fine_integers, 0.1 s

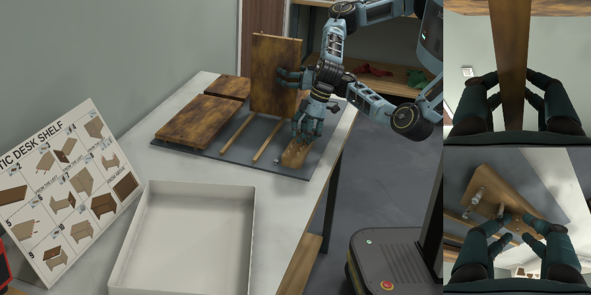R 505 84 67, 32 12 -94, -34 94 0, 15, tips 19 -16 131, 19 16 131, -19 16 131, -19 -16 131. L 549 -147 183, 91 -42 0, 42 91 0, 8, tips 18 9 130, 19 -16 130, -19 -16 130, -19 9 130. Base. Camera 800 1471 869, -3 -86 -52, -100 3 1
50452,8365,6705,-4890,27542,861,1531,1887,-1578,13097,1857,1573,13127,-1857,1601,13108,-1857,-1590,13115,54862,-14703,18294,3424,15415,-3363,842,1850,877,12970,1857,-1585,13018,-1857,-1581,13037,-1857,905,13033,0,0,0

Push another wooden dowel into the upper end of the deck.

50491,8353,6675,-4881,27535,854,1588,1886,-1598,13103,1857,1622,13147,-1857,1632,13118,-1857,-1581,13143,54829,-14688,18298,3427,15399,-3361,0,1848,-2137,10961,1857,3200,8426,-1857,3092,9006,-1857,-3332,9507,-2,1,-1
